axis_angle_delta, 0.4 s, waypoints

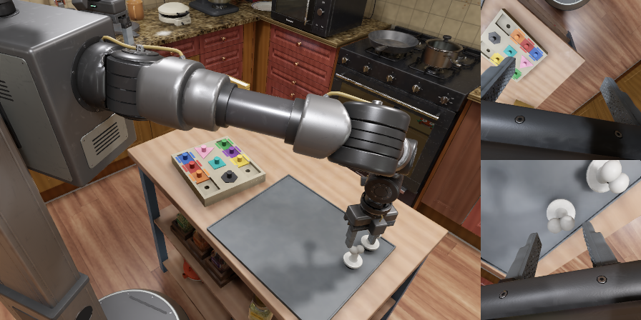R 279 -709 116, 0 0 -100, 56 -83 0, 54. L 315 15 490, 0 0 -100, 0 100 0, 110. Base. Camera -353 -615 832, 72 28 -64, 38 -92 2

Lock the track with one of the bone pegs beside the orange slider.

right position: 0.1 0.0 -4.2; rotation: -0.06 -0.20 -0.98 0.5
left position: 0.0 0.0 0.0
base: 0.0 0.0 0.0
